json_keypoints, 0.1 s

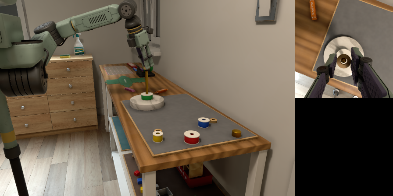R 681 230 210, 34 12 -93, 33 -95 0, 27. Base. Camera 382 -722 369, 29 91 -31, 95 -31 -2
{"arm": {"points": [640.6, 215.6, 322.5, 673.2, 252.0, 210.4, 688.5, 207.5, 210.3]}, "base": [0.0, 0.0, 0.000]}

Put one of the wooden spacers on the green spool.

{"arm": {"points": [640.5, 215.6, 302.5, 673.6, 250.7, 190.4, 688.1, 208.7, 190.3]}}
